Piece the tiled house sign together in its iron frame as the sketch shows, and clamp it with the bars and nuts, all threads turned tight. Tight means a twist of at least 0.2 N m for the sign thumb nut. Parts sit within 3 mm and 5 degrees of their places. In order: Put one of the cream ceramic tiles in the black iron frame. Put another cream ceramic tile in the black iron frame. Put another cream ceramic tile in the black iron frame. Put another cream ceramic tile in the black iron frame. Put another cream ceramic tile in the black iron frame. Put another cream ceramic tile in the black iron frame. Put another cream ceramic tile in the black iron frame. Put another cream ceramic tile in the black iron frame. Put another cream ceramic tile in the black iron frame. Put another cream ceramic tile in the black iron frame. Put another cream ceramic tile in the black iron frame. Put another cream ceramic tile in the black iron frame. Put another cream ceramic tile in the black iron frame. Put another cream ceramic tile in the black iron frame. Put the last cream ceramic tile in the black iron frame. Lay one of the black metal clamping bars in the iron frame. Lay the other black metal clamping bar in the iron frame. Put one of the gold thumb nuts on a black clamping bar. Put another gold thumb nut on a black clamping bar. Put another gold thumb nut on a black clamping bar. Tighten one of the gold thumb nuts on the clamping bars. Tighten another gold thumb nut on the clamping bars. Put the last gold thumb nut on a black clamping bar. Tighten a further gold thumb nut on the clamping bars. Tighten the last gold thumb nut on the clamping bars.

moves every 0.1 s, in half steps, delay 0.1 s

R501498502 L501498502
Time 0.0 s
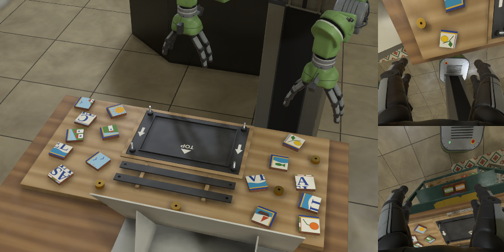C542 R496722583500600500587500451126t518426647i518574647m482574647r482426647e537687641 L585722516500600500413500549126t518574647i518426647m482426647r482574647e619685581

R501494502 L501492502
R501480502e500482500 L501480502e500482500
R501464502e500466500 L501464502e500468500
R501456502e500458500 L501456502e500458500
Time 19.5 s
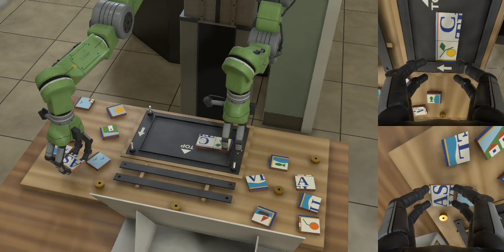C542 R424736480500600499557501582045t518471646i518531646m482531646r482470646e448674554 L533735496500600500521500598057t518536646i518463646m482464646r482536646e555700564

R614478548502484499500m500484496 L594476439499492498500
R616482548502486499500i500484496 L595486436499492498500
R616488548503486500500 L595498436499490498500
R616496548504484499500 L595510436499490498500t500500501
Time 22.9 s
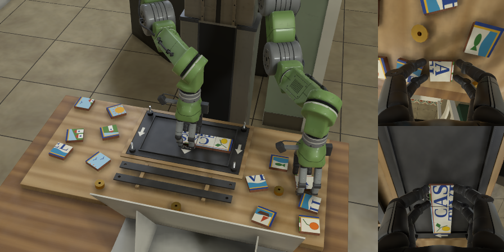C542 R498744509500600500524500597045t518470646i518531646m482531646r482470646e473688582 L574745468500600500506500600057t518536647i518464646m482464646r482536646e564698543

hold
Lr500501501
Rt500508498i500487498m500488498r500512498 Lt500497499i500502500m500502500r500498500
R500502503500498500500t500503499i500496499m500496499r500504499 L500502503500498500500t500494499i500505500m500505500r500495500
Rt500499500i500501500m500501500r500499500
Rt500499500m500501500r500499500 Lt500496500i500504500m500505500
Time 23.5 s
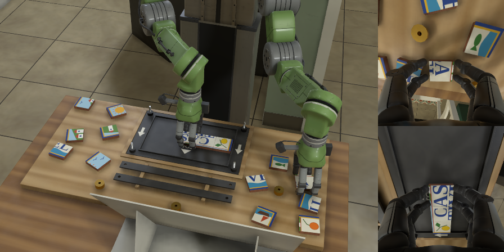C542 R498744509500600500523500597047t518469646i518532646m482531646r482469646e473688582 L574745468500600500505500600049t518532646i518466646m482467646r482535646e564697543

Rt500498500i500502500m500502500r500498500 Li500504500r500495500
Rt500498500i500502500m500502500r500498500 Lt500500501i500501500m500501500r500499500
R500498503t500496500i500504500m500504500r500496500 L500498503t500494499i500508499m500508499r500491499
R500482503500502500500t500497500i500505500m500505500r500496500 L500478503t500488497i500516496m500516496r500483496
R496464501i500503500m500503500 L496458505500506500500t500484495i500522494m500522494r500478494
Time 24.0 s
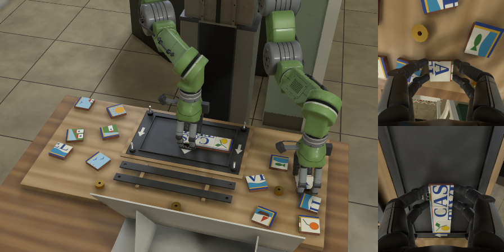C542 R498744509500600500523500597053t518466646i518535646m482534646r482466646e473688582 L574745468500600500505500600047t518531647i518468646m482469646r482532646e564697543

R478464496500506500500t500499500i500501500 L478458513500536500500r500481495
R456472489500512500500t500499500 L457472525500568500500t500486496i500520495m500520495r500482496
R427474480500518500500 L429478538500594500500t500487497i500519495m500519495r500483496
R407470472500520500500 L408476547500606500500t500488497m500518495r500484496
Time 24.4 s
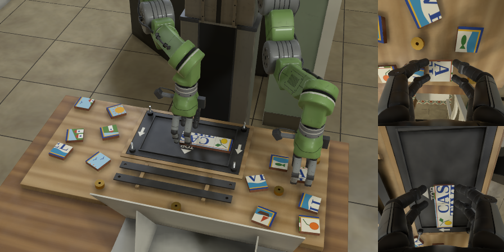C542 R492737507500600500529500596057t518464646i518537646m482536646r482464646e471685581 L568738471500600500538500593045t518530646i518469646m482470646r482531646e561697546

R391470466500520500500m500500501r500500501 L394476554500612500500i500518496
R386474462498520501500i500500501 L386478557502614499500
R383488462500520503500 L383482560502614499500i500517496m500517496
R382498463501520502500 L381486561503614500500
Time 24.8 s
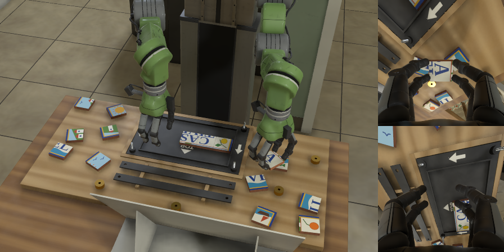C542 R469732500501600500543500590057t518464646i518537646m482537647r482464647e465682575 L546733482501600499593500535045t518530646i518469646m482470646r482531646e555696556

R382508463501520502500 L383494562503614500500
R384514464498520501500 L383500560501612502500
R398510469497520502500 L383508560501612502500r500485497
R417504475498520501500 L384514561503614500500
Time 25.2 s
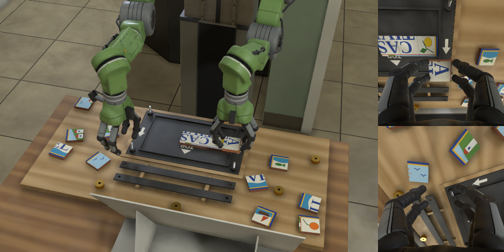C542 R444734492501600501556499583057t518464646i518537647m482536647r482464647e456680566 L521732494501600499589499455045t518530646i518469646m482470646r482531646e551694562

R444516483498514501500 L384518561503614500500
R469528490498508501500 L386522560501612502500
R488522496 L400524553501612502500
R497508500 L419520544502608503500
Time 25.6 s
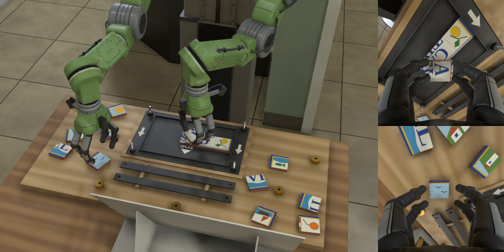C542 R433738488501600501563499578057t518464646i518537647m482536647r482464647e453680562 L497737507501600500527499404045t518530646i518469646m482470646r482531646e545693563

L444512532502580503500
L467506518500548503500
L484502509500522503500
L495500503500508503500
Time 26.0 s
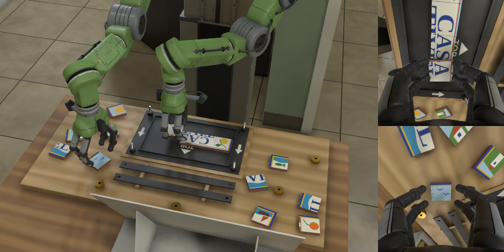C542 R433739488501600500563500578057t518464646i518537647m482536647r482464647e453680563 L486739512501600500476500403045t518530646i518469646m482470646r482531646e542693563

hold
L503500500
hold
hold
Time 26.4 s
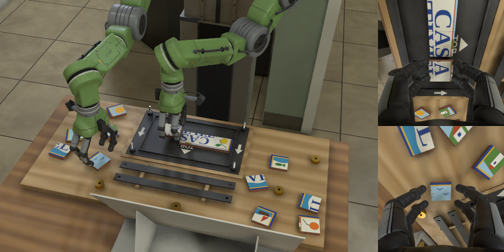C542 R433739488500600500563500578057t518464646i518537647m482536647r482464647e453680563 L486740512500600500475500403045t518530646i518469646m482470646r482531646e542693563

R502496503
L504500502
R503498500
L503498500
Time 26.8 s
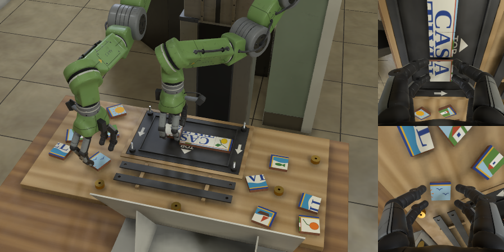C542 R434739488500600500563500578057t518464646i518537647m482536647r482464647e453680563 L486740512500600500475500403045t518530646i518469646m482470646r482531646e542693564

hold
hold
R501516502 L501506502500502500500
R503532500 L500514500500506500500
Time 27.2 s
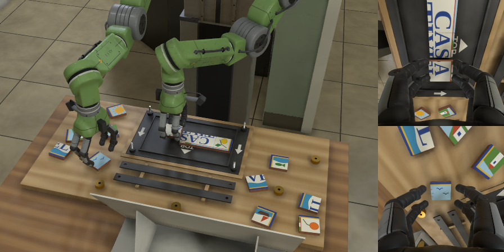C542 R434740488500600500563500578057t518464646i518537647m482536647r482464647e453681563 L486740512500600500475500403045t518530646i518469646m482470646r482531646e542693563

R504534502 L500518500
R501524502 L500518500
R501512502 L504514502
L504506502
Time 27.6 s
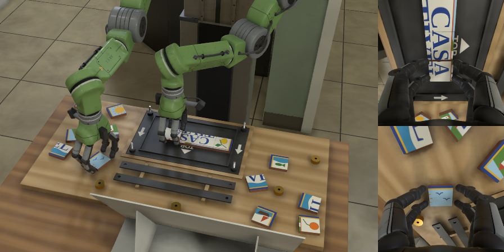C542 R434745488501600500563500578057t518464646i518537647m482536647r482464647e453682563 L486744512500600500473500404045t518530646i518469646m482470646r482531646e542694564

Ri500499500r500499500 L506502501i500516496m500516496
L503500500r500486497
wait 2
Rt500505501i500495500m500495500r500505500 Lt500494499i500508499m500508499r500493499
Lt500501500i500501500m500501500r500499500
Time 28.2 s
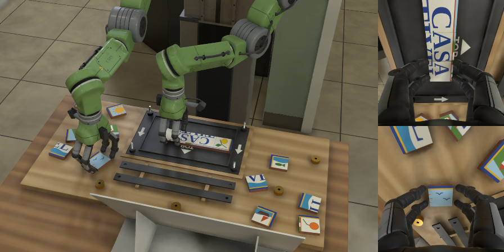C542 R434745488501600500563500578057t518464646i518537647m482536647r482464647e453683563 L487744512500600500473500404045t518530646i518469646m482470646r482531646e543695564

Rt500505500m500495500 Li500499500m500499500r500501500
Rt500501500i500499500m500499500r500501500 Lt500501500i500498500m500498500r500501500
Rt500506499i500492499m500492499r500507499 Lt500501500i500498500m500498500r500502500
Rt500511497i500483496m500483496r500516496 L501498502t500502500i500497500m500497500r500503500
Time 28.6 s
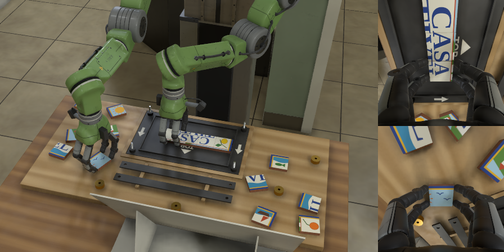C542 R434745488501600500563500578049t518469647i518533647m482533647r482468647e453683563 L487744512500600500473500404049t518532646i518467646m482468646r482533646e543695564

Rt500517495i500476493m500476493r500523493 L501482502t500504500i500497500m500496500r500504500
R500498503t500515496i500478494m500478494r500520494 L503464498500502500500t500503500i500498500r500503500
R500478503t500512497i500481496m500481495r500517496 L517466486500512500500
R504454502500496503500t500511497i500483496m500483496r500516497 L537478469500526500500t500501500
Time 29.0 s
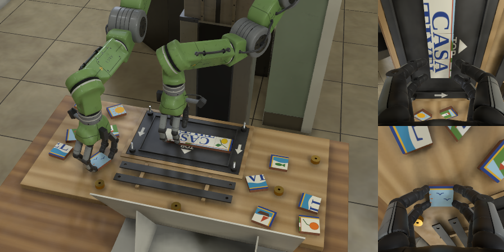C542 R434744488501600500563499578045t518471646i518531646m482531646r482470646e453682563 L488739510500600500469500405055t518535646i518464646m482465646r482536646e543693563

R526442502498474501500t500510497i500484496m500484496r500514497 L559482449500536500500t500501500i500499500
R552446505500446500500i500485497m500485497 L578478433500542500500
R581466507501426502500t500510498i500486497m500486497r500513497 L592476421500542500500
R605486510501414502500 L597478412499544498500
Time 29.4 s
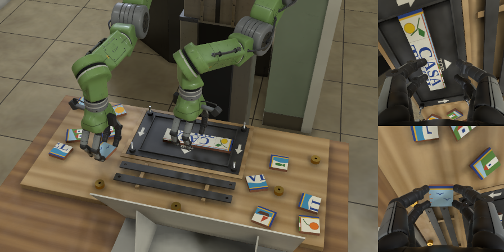C542 R443734488500600499534501594045t518470646i518531646m482531646r482470646e457679565 L503735497499600501444500417056t518536646i518464646m482464646r482536646e546689559

R623492512502410499500i500485497r500514497 L600480409499544498500
R630486512502410499500 L600484409499544498500
R633492512502412499500 L598488410499542498500
R634502514502410499500t500509498i500487497r500512497 L598492410497544500500
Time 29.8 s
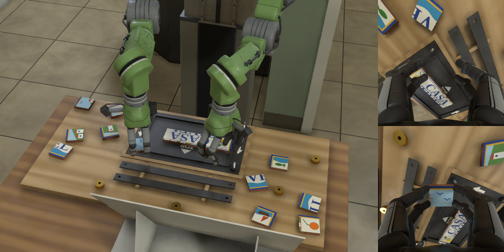C542 R470732491499600500469500595045t518470646i518531646m482531646r482470646e467678567 L524732478500600501421500439056t518536646i518464646m482464646r482536646e549684549

R636514513500410497500m500487497 L598498410497544500500
R630522512500410497500 L598502410497544500500
R616526512499410498500 L598508410497542500500
R595524510499416498500 L598512410497542500500
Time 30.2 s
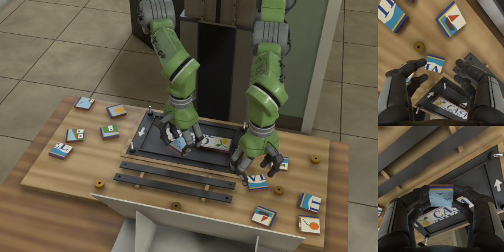C542 R497737493499600500417499555045t518470646i518531646m482531646r482470646e476678567 L545733458499600501406500467056t518536646i518464646m482464646r482536646e554678534

R563518507499436498500 L598516410496544498500
R538510505499460498500 L595516412496544498500
R515504504 L580516422497544500500
R502500503500496497500 L567512436497542500500
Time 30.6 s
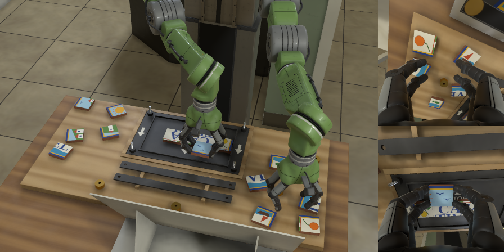C542 R507740493499600500403499525045t518470646i518531646m482531646r482470646e480677566 L565737440500600502400500499056t518536646i518464646m482464646r482536646e561669516

L545508456496530498500
L524504476494518499500
R498498504 L510500490
L502498499497504500500
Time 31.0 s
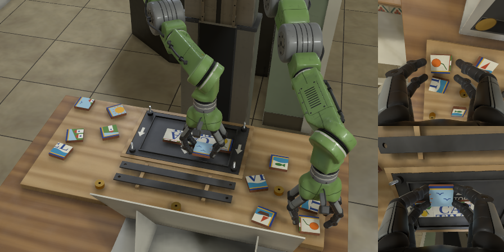C542 R507740493500600500403500525045t518470646i518531646m482531646r482470646e480677566 L572739433500600500401500514056t518536646i518464646m482464646r482536646e565663509

hold
hold
hold
hold
R497498502 L496496505
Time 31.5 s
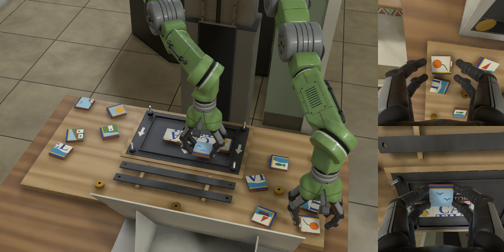C542 R507740493500600500403500525045t518470646i518531646m482531646r482470646e480677566 L572739433500600500401500515056t518536646i518464646m482464646r482536646e565663509

L495494506
hold
hold
hold
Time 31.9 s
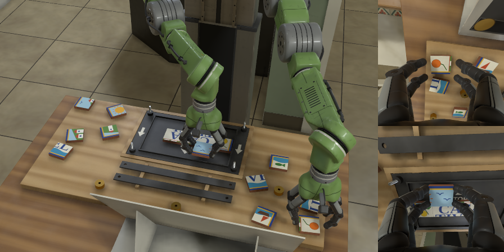C542 R507740493500600500403500525045t518470646i518531646m482531646r482470646e480677566 L571739433500600500401500515056t518536646i518464646m482464646r482536646e565663510

R498506501500498500500 L498514504
R498512504500496500500 L499532506
R498514504 L499534506
R500510503498498501500 L499524506
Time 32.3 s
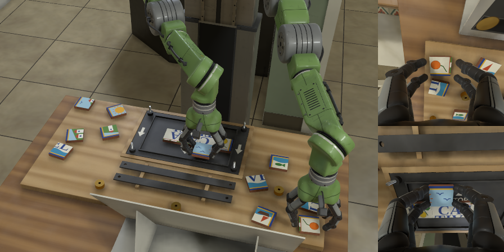C542 R507741494500600501403500524045t518470646i518531646m482531646r482470646e480678566 L571743433500600500401500515056t518536646i518464646m482464646r482536646e565664509

R499504506 L498512504
R500500507
R499502506 L499502506
R500508503 Lm500499501
